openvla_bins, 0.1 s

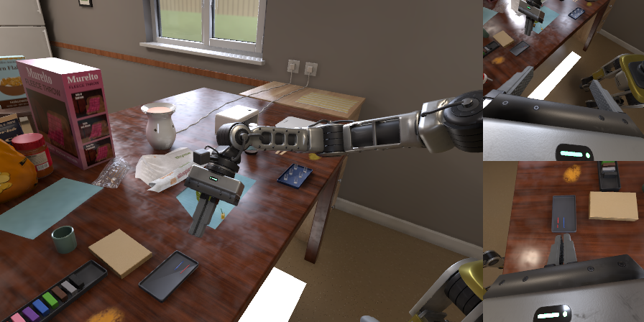R -90 140 568, -36 92 -18, -92 -31 25, 4. L 150 130 194, -10 17 98, 98 17 7, 110. Camera 447, 6 -88 -47

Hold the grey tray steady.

127 132 128 120 134 129 16 128 128 128 128 128 128 255
